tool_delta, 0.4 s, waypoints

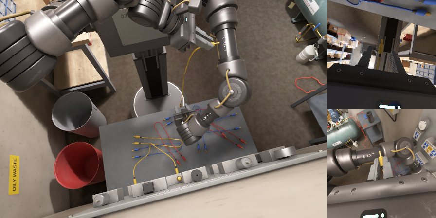R 110 460 364, 78 62 -3, -4 0 -100, 10. L 53 945 342, -18 59 79, -97 0 -23, 45. Base. Camera 1078, -4 94 33, 100 4 0

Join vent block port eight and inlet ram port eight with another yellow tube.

R500500500500500500490 L500501510500500500500 B500500500
